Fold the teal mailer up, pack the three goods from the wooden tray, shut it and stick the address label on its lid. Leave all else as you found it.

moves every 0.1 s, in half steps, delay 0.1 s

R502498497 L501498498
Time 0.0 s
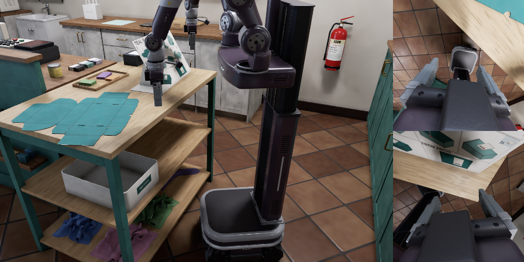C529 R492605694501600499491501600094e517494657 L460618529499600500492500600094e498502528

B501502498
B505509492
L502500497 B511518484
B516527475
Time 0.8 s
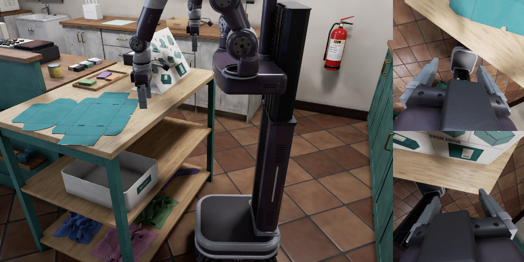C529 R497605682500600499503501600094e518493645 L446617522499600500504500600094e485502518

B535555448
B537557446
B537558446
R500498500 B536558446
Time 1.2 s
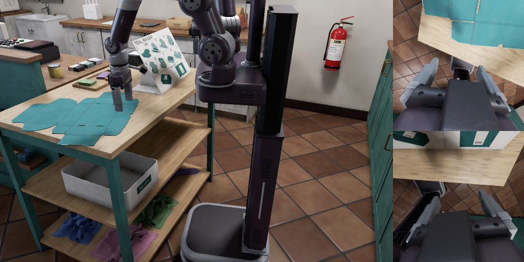C529 R500605664500600499520501598094e514494622 L422618516499600500521500598094e458502504

B535555448
L503498500 B532551452
B529546456
B525541462
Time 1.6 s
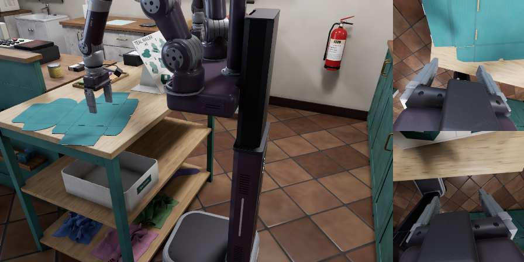C529 R501605651500600499533501594094e510494609 L404618514500600500534500594094e441502499

B520534469
B515526476
B510517484
B505508493
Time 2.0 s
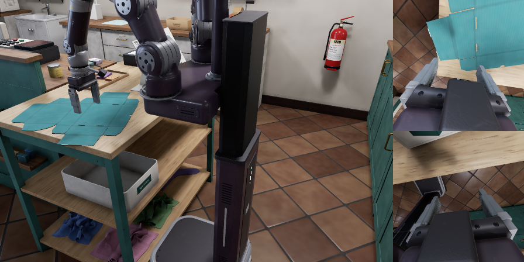C529 R501604641500600499541500591094e506494599 L392618514500600500542500591094e427502495

hold
hold
hold
hold
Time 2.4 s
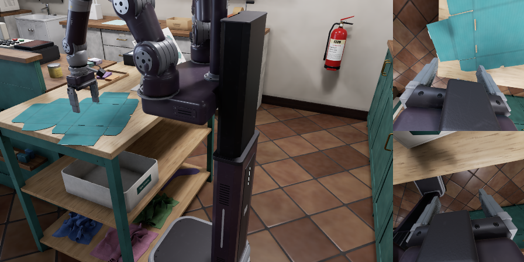C529 R501605642500600499542501591094e505494597 L392617515499600500543500591094e424502495

hold
R460500474 L503498502
R425504454 L507494510
R407506444 L507494515
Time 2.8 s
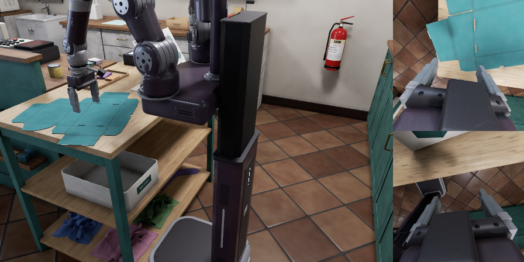C529 R496605638500600499542500591094e504493596 L392617515499600500542500591094e424502495

R406506443 L505494513
R407504444 L508494513
R407504444 L508494513
R408506443 L508494513
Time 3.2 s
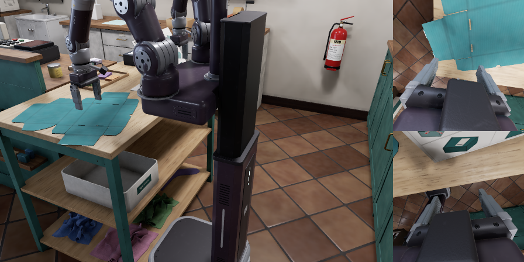C529 R473607626501600500542500591094e491492590 L394616519499600500542500591094e426502497

R407506441 L508494513
R406506443 L510494514
R407506444 L507496515
R407506444499500504500 L507496515
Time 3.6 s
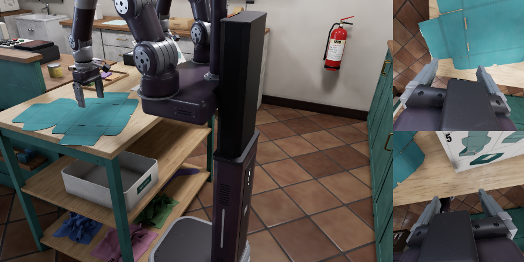C529 R454609614502600500542499591094e480494585 L395615523499600500542500591094e428501499

R406504443 L508494513
R407504444 L508494513501498498500
R407506444 L510494514
R407506444 L508494516
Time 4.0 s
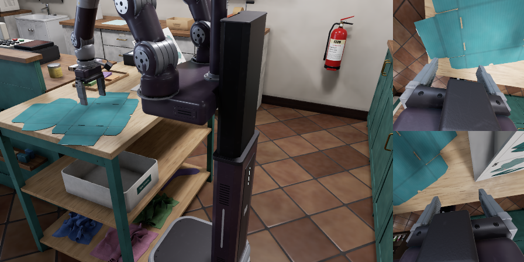C529 R436610604501600500542499591094e472496581 L396615526500600500542500591094e428501500

R407506444 L507494515
R407506444 L508496513
R407506444 L510494514
R407504444 L508494516
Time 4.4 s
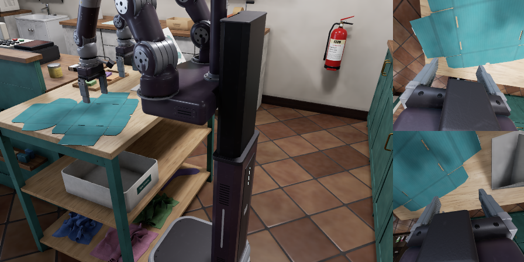C529 R414612591501600500542499591094e457503573 L398614530500600500542500591094e430501502

R414504449 L507494515
R445502466
R480500486 L503498502
hold
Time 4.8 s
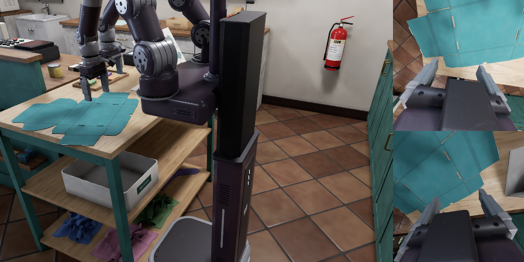C529 R402612584501600500542499591094e451507570 L398613532500600500542500591094e430501503

hold
hold
L501498498
hold
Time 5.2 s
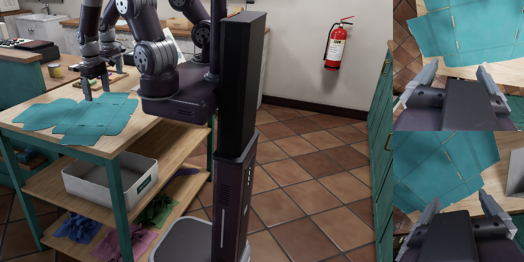C529 R402612584500600500542500591094e451507570 L399613532500600500542500591094e431501503

L502496497
hold
hold
hold
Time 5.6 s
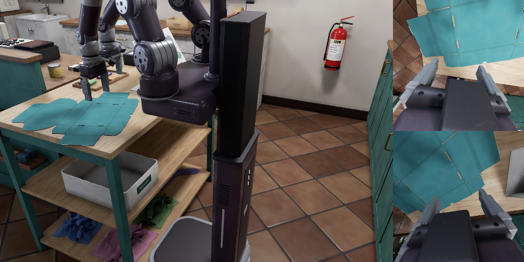C529 R402612584500600500542500591094e451507570 L399613531500600500542500591094e431501502

hold
R474518523504492505482
R446538545506484509464
R434546556506480509500
R434546556506480512482 L503504495498498499471
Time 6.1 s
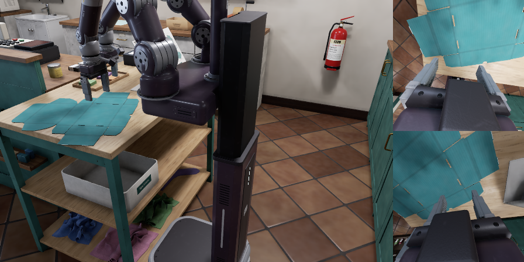C529 R396616588497600502537500593058e448513572 L399613531500600500542500591094e431501502

R436544555508480513500 L515528469496488495500
R436544555508482513481 L525552440495476494462
R435544554506482512500 L531566424494470491500
R435544554506480512486 L530568423493470490472
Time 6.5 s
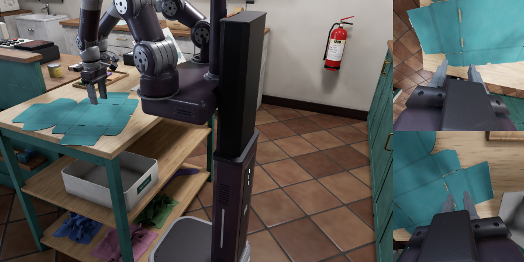C529 R382626600490599504523498597021e440528578 L401619525503600498533501594036e428503502

R435546554508480513500 L529568425491470489500
R439548552508482513495 L530566430491472491493
R460556536505488511500 L521570449495480494500
R483560517503494507500 L511570474497488498500
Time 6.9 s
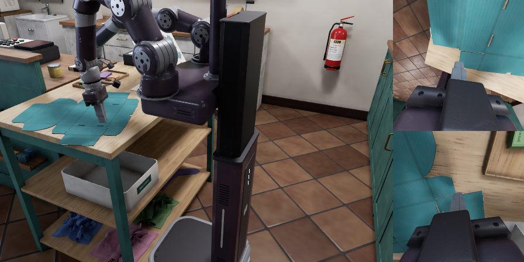C529 R367638613481598506508495600000e436555584 L408636508513599494510505599000e418515500

R495548507 L505552489
R499532502 L502532497
R503522500 L501522498
R504518498 L503518500
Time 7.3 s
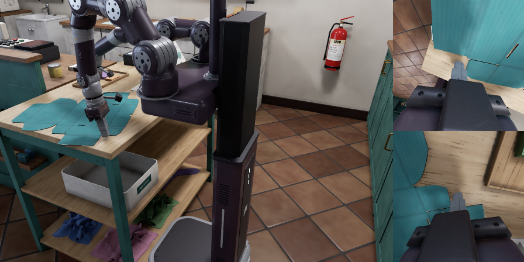C529 R365647614479598506507495600000e436564585 L409646506514599494507505600000e415521502

R503514500 L501510498
hold
hold
R509508487502500501500 L496504502
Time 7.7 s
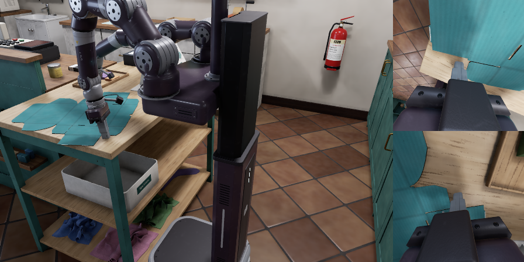C529 R365648614478597507507495600000e436567585 L409647506513599494507505600000e414523502

R517502475 L489500505
R530502475498506496500 L477500498500506500500
R538504485497512490500 L466502489500514500500
R543504491498518486500 L462502478500518500500
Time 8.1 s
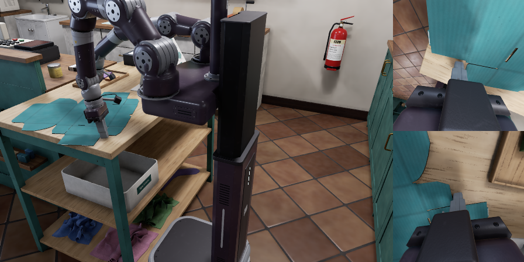C529 R368648611478597508509494599000e436557584 L406647507513599494508505600000e413523502

R547504492497522483500 L457502474500520503500
R549504493496524485500 L455502473499522502500
R550504491496524485500 L454500475499524502500
R550504491494524484500 L452502478499524504500
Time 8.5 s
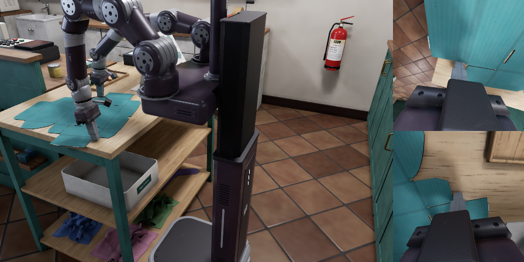C529 R376648610488599508523495597000e436552583 L398647502513599492523505597000e410524497

R547504489496522485500 L457502482501522506500
R542504488496520488500 L462502485500520507500
R535504488497516490500 L466502489500516507500
R523504492 L480502493501508506500
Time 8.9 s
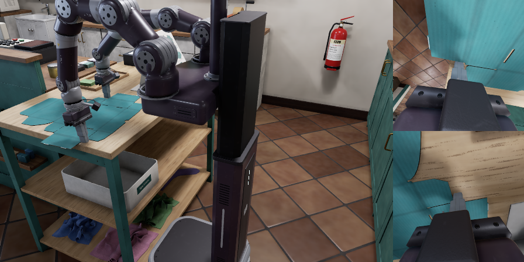C529 R385648609498600507539495592000e437549583 L389647499509599491539505592000e407526494

hold
R508502496500500497500
hold
hold
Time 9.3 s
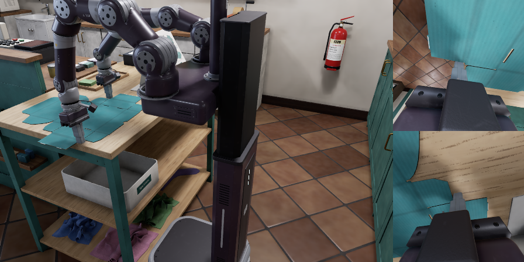C529 R387649608500600506542494591000e437548583 L387647498507599492543505590000e406526493

R504502498500500500500 L493468507
L483438520
L468450549503500502500
L454482573505500503500
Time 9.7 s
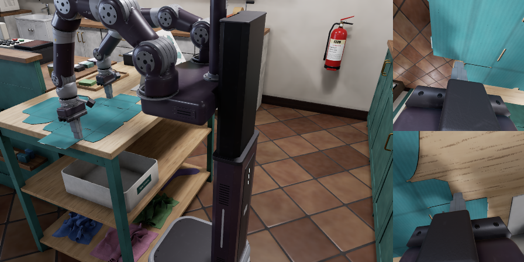C529 R387649608501600506542494590000e437548583 L384640501506599492542505590000e409521494

R501502498 L444500586505498503500
L442504586507498505500
L442502586505500506500
L442502586505500506500
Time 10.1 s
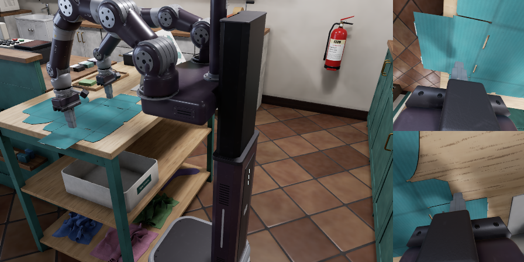C529 R387649608501600506542494590000e437548583 L371640518503600495542503591000e407529502

L442502586508498506500
L446506584508498506500
L453516574507500505500
R499502502 L460524560507500505500
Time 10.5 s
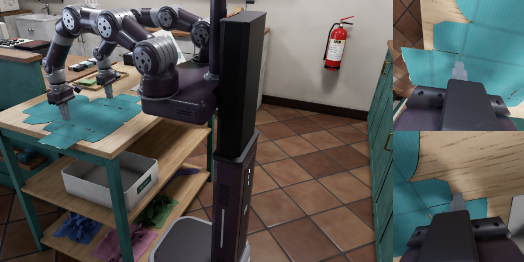C529 R387649608501600506542494590000e437548583 L360640534500600498541501591000e405538507

R489502512500498500500 L476526534
R479502522502496501500 L494526513
R480504518 L500526503
R487506508 L502524501
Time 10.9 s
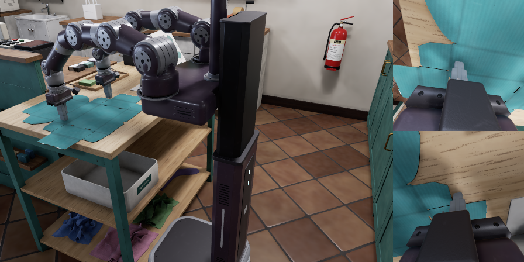C529 R385649611501600505541494591000e437552585 L354647542499600501541500591000e403551510

R491506489 L502516501
R485506480
R487506481 L502516501500500500500
hold
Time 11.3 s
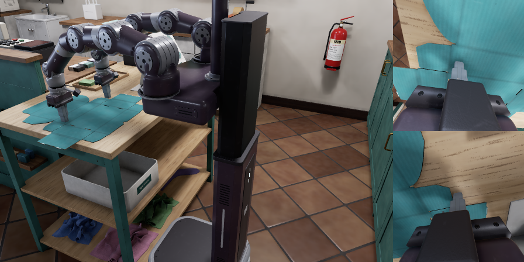C529 R384649609501600506541494591000e436553583 L354647542498600501541500591000e403552510

hold
R495506494
R495502494
R496490492
R494472491499502504500
